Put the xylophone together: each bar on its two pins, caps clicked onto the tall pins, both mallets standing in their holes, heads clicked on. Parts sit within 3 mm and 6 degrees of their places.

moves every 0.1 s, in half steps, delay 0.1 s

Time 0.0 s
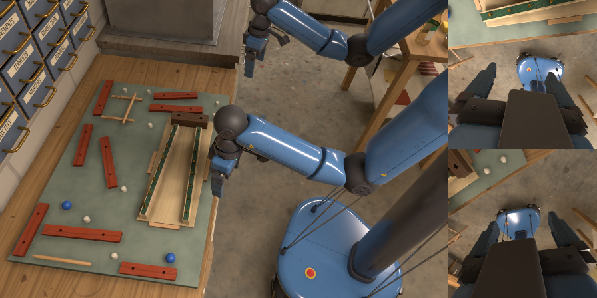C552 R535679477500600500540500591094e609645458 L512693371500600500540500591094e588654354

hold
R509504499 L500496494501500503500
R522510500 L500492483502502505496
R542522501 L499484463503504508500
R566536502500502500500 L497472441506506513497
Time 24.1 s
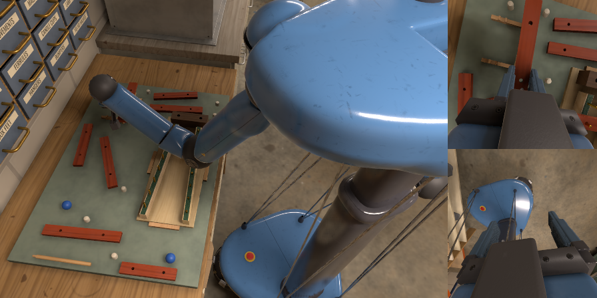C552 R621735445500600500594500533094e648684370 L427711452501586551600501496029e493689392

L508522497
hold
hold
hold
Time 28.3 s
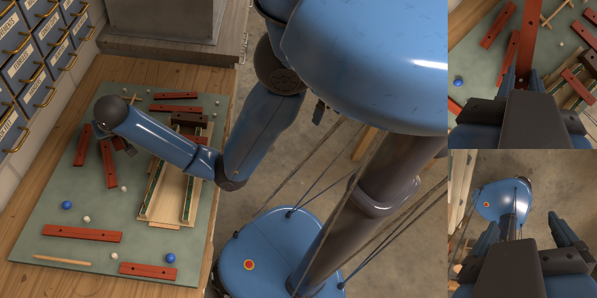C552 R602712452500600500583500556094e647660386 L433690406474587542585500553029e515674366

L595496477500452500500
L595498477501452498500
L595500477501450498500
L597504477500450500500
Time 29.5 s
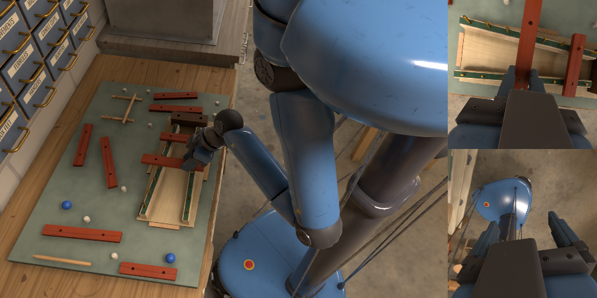C552 R602711452500600500583500556094e647660386 L483706392450587507513500599029e561663326

L503508499
hold
hold
L499502502
L502506501
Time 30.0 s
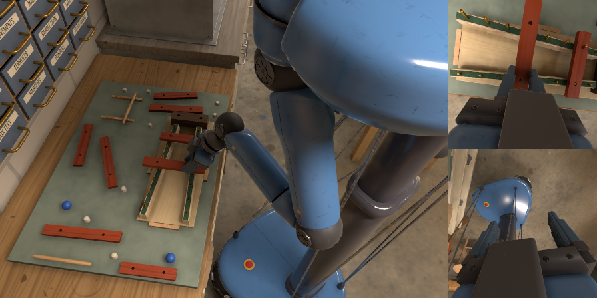C552 R602712452500600500583500556094e647660386 L484708392450586506512500599029e561663325

L504508501
L504510501
L500510500
L500510500
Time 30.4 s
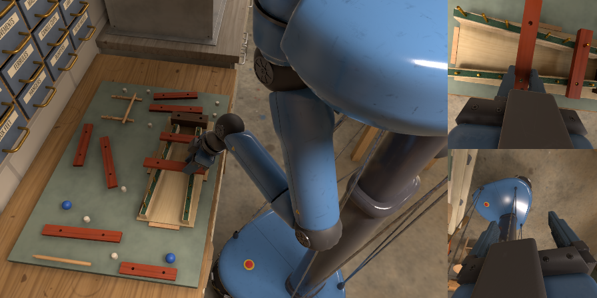C552 R602712452500600500583500556094e647660386 L484710393450586506512500599029e560663324

L500510500
L500510500
L500510500
L500510500
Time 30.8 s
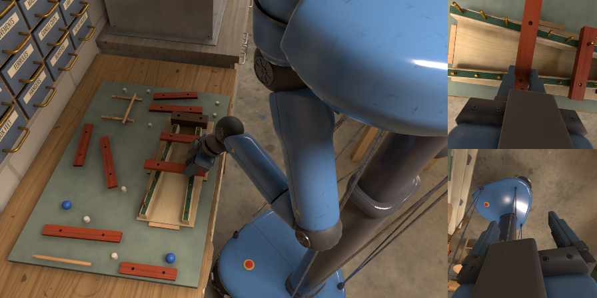C552 R602712452500600500583500556094e647660386 L484713393450586506512500599029e560663324

L500510500
L500510500
L500510500
L500508500
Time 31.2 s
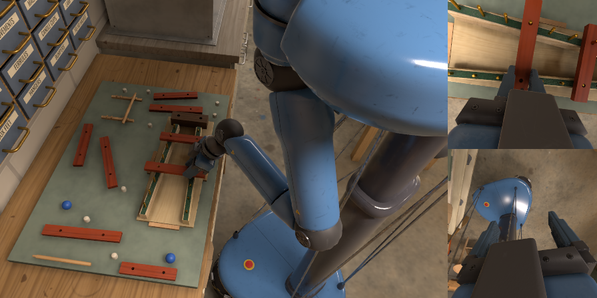C552 R602712452500600500583500556094e647660386 L484715393450586506512500599029e560663324

L500506500
L500504500
hold
hold
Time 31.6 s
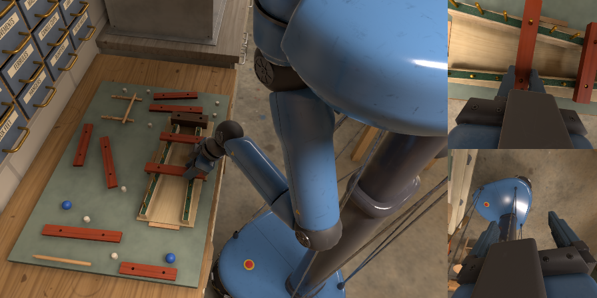C552 R602712452500600500583500556094e647660386 L484716393450586506512500599029e560663324

L500502500500500500510
L500502500500500500505
hold
hold
hold
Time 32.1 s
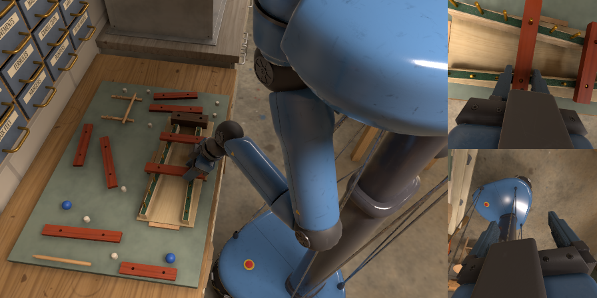C552 R602712452500600500583500556094e647660386 L484716393450586506512500599035e560663324

hold
L500492500
L500478500
L493460502500502500500
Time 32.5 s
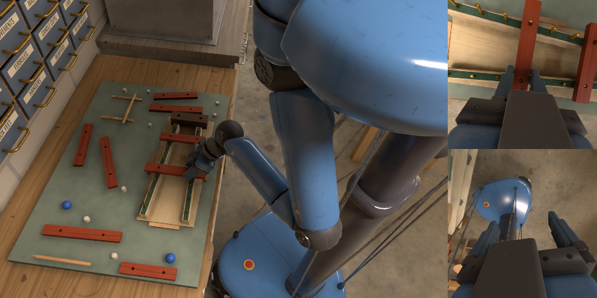C552 R602712452500600500583500556094e647660386 L484715393450586506512500599034e560663324

L478438507500510500500
L456436515498520499500
L427454523498530499500
L407478529500538500503
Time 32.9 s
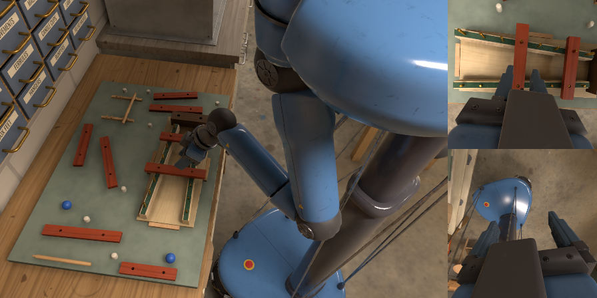C552 R602711452500600500583500556094e647660386 L477703395451587511523500597034e562665331

L400496532500542500500
L399508529500544500504
L401518528500544500500
L404522527499544502500
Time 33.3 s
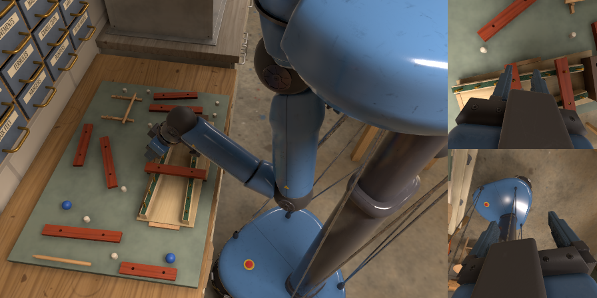C552 R602712452500600500583500556094e647660386 L455703402458587526552500585038e552673352

L405522530499542502500
L405522530500542500500
L406522528500542500500
L406522528499542502504
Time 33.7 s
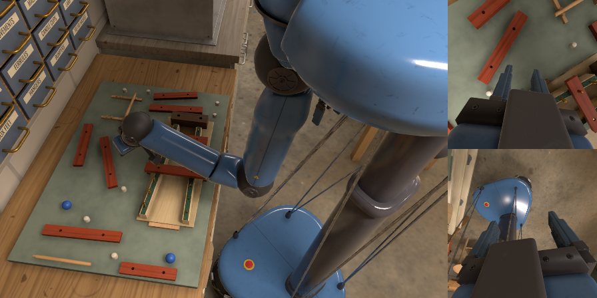C552 R602712452500600500583500556094e647660386 L434708408468587539577499564038e530675363

L406522528499542502500
L406522526500542500505
L406524526498542499500
L412522524497540501506
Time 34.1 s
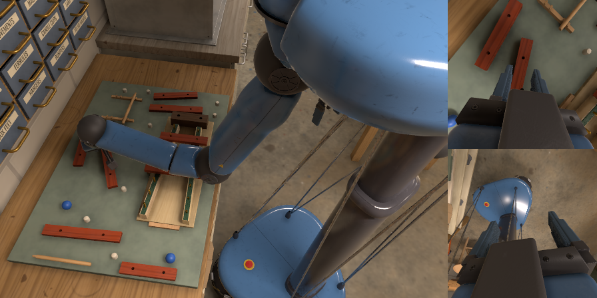C552 R602712452500600500583500556094e647660386 L413714414482587547593499536042e504670368

L423518522499534502500
L433518519499530502500
L449514515500524500500
L464508510500516500500
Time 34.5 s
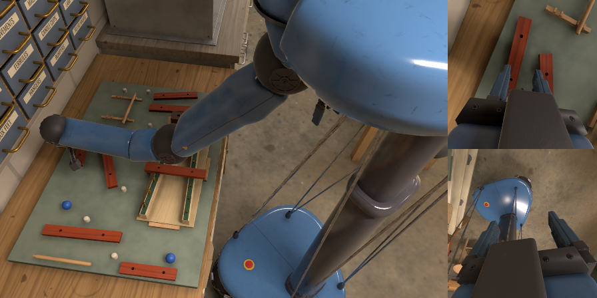C552 R602712452500600500583500556094e647660386 L396718419494587550599500511044e479657373

L483506506499508502500
L495502502497504501500
hold
hold
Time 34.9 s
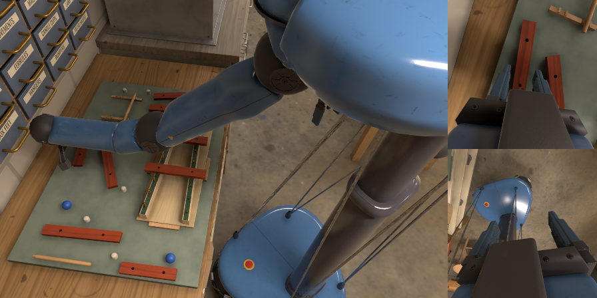C552 R602712452500600500583500556094e647660386 L392719420497587549600500505044e470649375

hold
hold
L501508498
L503516497502498501500
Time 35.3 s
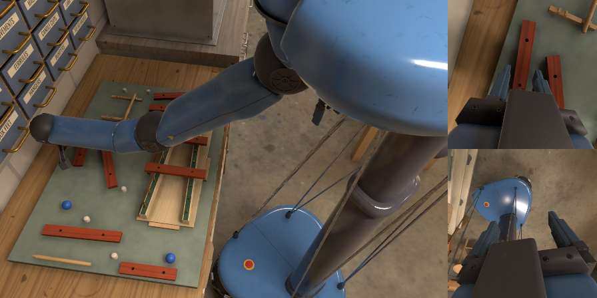C552 R602712452500600500583500556094e647660386 L393719420497587549600500505044e470649375

L503524497
L501528496
L498522499
L500516500501500498460
